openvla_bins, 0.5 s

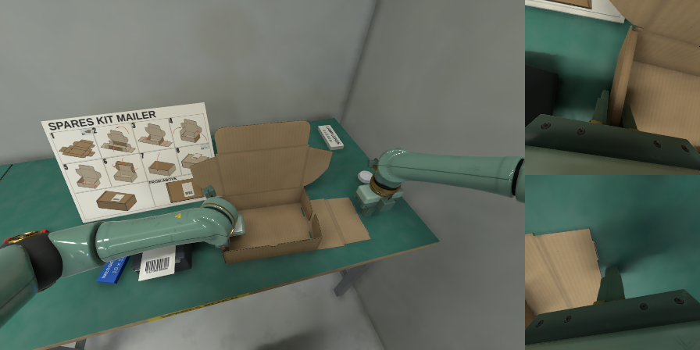R 320 118 666, 0 69 73, 98 -16 15, 0. L -106 161 617, -6 34 94, 99 -10 11, 15. Base. Head 0 47. Camera 1381, 0 -68 -73

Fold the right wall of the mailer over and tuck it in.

118 130 128 128 128 128 0 128 128 128 128 128 128 35 128 128 128 128 128
